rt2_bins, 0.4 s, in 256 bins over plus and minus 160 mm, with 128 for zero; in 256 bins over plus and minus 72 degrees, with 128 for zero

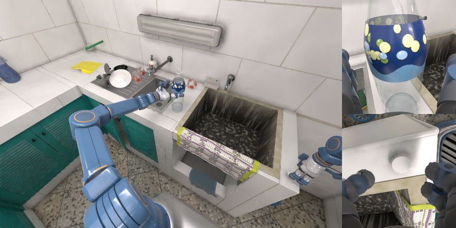R 562 -345 935, -2 5 -100, -97 25 3, 59, tips 0 -41 112, 15 40 113, -15 41 114. L 650 385 1066, 92 -39 -3, -39 -92 -1, 115, tips 0 72 115, 15 -71 117, -15 -71 117. Camera 49 41 1580, 59 35 -73, 52 -86 0

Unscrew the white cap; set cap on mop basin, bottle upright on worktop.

0 110 133 174 128 128 128 122 128 128 128 128 128 128 128 128 128 87 146 137 128 128 128 0 128 128 128 128 128 128 128 128 128
